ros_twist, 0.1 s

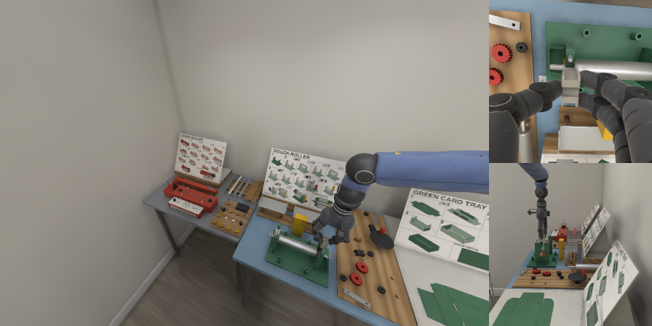R 620 -111 194, -2 3 -100, -1 100 3, 15, tips 0 -20 176, 15 18 178, -15 18 178. Base. Camera 138 31 828, 75 35 -56, 42 -91 0

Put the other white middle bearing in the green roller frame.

twist: {linear: {x: 0.003, y: 0.001, z: -0.025}, angular: {x: -0.02, y: -0.05, z: 0.00}}
gripper: {position: 0.001}
thumb: {thumb_x: 0.000, thumb_y: 0.000, thumb_z: 0.000}
index: {index_x: 0.000, index_y: 0.000, index_z: 0.000}
middle: {middle_x: 0.000, middle_y: 0.000, middle_z: 0.000}
cmd_vel: {linear: {x: 0.000, y: 0.000}, angular: {z: 0.00}}
